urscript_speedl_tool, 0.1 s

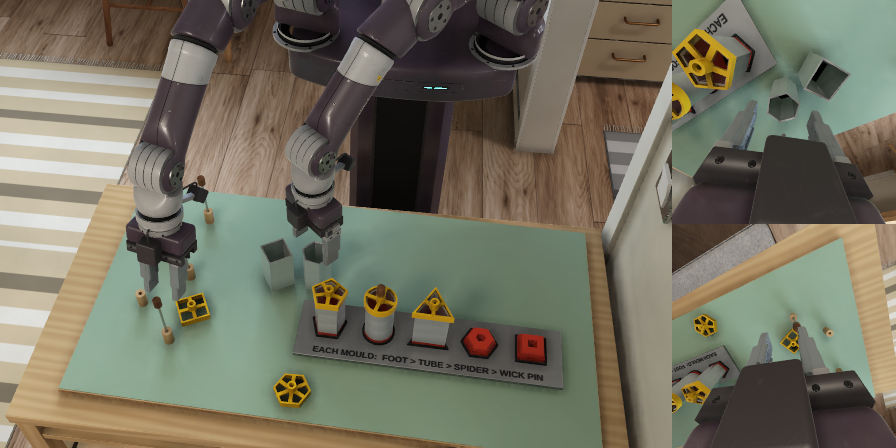R -274 992 718, -8 97 -22, -94 0 35, 39. L -37 1041 847, 0 100 0, -65 0 76, 73. Base. Camera 2018, 0 76 65, 100 0 0

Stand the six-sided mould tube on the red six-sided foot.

speedl(in_tool([0.016, 0.041, 0.025, -0.06, -0.07, 0.04]), a=5) # right
rq_move(149) # right
speedl(in_tool([0.000, 0.000, 0.000, 0.00, 0.00, 0.00]), a=5) # left
rq_move(57) # left
set_base([0.000, 0.000, 0.00])
